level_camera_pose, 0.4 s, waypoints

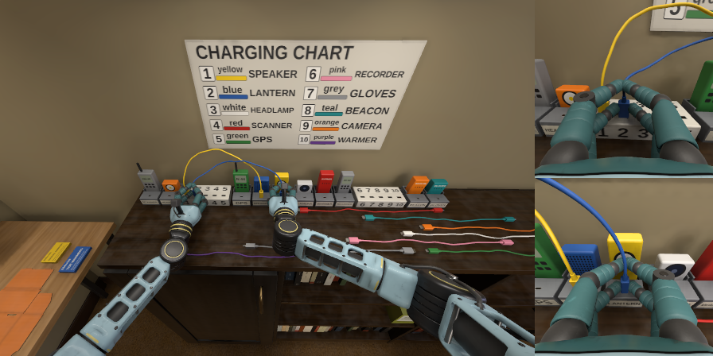R 46 514 491, 0 28 96, 100 -1 0, 0, tips 19 -2 131, 19 7 133, -19 11 130, -19 -10 130. L -244 507 489, -1 -5 100, 100 -1 1, 0, tips 19 3 131, 19 -6 132, -19 -13 130, -19 13 130. Base. Head 0 43. Camera 578, 0 68 73, 100 0 0
R512629373500528596600499500000t500500500i500500500m500500500r500500500 L439627372499495600600499501000t500500500i500500500m500500500r500500500 B500500500 E500500

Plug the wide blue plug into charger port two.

R512629373500529596600498500000t500518486i500470478m500472482r500526483 L439628373499496600600499501000t500483488i500530478m500530482r500471482 B499500500
